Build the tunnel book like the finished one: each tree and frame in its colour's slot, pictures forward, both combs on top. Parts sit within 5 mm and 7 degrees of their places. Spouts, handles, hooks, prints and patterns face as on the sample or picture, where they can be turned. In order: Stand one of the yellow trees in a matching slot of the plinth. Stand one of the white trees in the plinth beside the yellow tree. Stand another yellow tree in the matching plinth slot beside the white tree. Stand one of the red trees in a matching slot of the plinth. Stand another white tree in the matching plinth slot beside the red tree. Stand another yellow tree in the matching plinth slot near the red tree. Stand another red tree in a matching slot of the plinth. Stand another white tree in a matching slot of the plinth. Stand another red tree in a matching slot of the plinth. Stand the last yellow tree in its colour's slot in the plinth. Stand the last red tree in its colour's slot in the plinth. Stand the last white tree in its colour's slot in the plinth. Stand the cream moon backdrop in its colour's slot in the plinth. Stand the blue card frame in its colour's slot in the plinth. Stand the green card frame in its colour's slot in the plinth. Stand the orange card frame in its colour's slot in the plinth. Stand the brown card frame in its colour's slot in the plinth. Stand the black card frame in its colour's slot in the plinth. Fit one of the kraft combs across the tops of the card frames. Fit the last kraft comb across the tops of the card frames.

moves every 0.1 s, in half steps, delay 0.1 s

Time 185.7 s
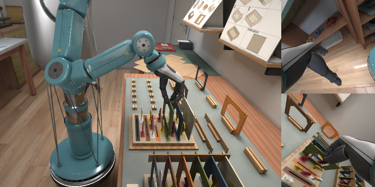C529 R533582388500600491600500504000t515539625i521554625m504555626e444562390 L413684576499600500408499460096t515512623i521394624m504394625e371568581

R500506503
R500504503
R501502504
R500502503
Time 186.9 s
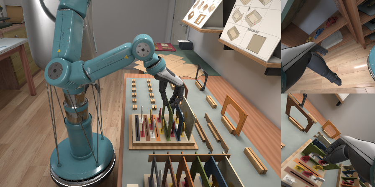C529 R533584388500600494600501504000t515539625i521554625m504555626e444563391 L413684576499600500408499460096t515512623i521394624m504394625e371568581

R500514497
R500514497503500500500t501503499i500498500
Rt500501500i500499500m500499500
Rt500499500i500501500m500501500
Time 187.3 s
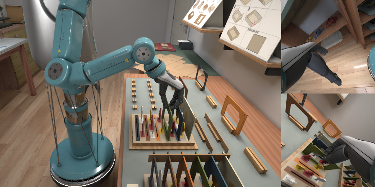C529 R533587387499600496600501504000t515539625i521554626m504555626e443563391 L413684576499600500408499460096t515512623i521394624m504394625e371568581

R500502500t500498500m500502500
Rt500498500i500502500m500503500
Rt500497500i500503500m500503500
Rt500494500i500506500m500505500
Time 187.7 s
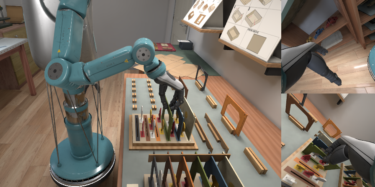C529 R533587387499600496600501504004t515537625i521555626m504557626e443563392 L413684576499600500408499460096t515512623i521394624m504394625e371568581

Rm500505500
Ri500504500
hold
hold
